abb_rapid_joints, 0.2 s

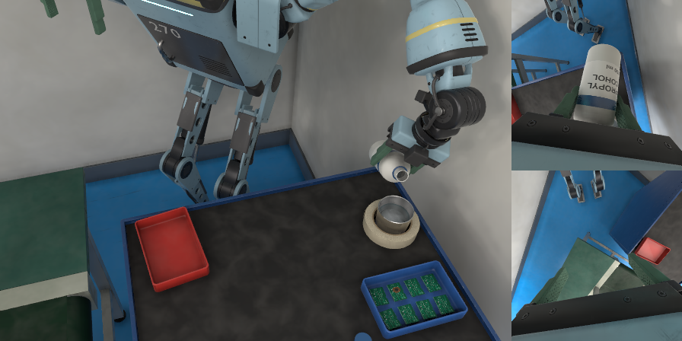R joints 158 6 -91 74 -51 103 -108, 432 14 1227, 0 0 -100, 0 100 0, 110. L joints 27 134 -58 94 -14 67 141, 240 618 965, -2 -38 -92, -26 89 -37, 59. Torso joints 397. Camera 978 713 1699, -59 -33 -74, -49 87 0
T_ROB_R: MoveAbsJ [158.2,6.4,-91.2,74.2,-51.3,103.4,-107.9], vmax, fine, tool0;
T_ROB_R: g_MoveTo 110.0;
T_ROB_L: MoveAbsJ [27.3,133.8,-58.2,93.9,-14.1,66.7,140.6], vmax, fine, tool0;
T_ROB_L: g_MoveTo 59.3;
Set_torso [397.4];

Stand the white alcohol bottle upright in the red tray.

T_ROB_R: MoveAbsJ [158.2,6.5,-91.2,74.3,-51.3,103.4,-107.9], vmax, fine, tool0;
T_ROB_L: MoveAbsJ [32.7,137.4,-59.2,99.3,-13.7,60.1,138.0], vmax, fine, tool0;
T_ROB_L: g_MoveTo 46.2;
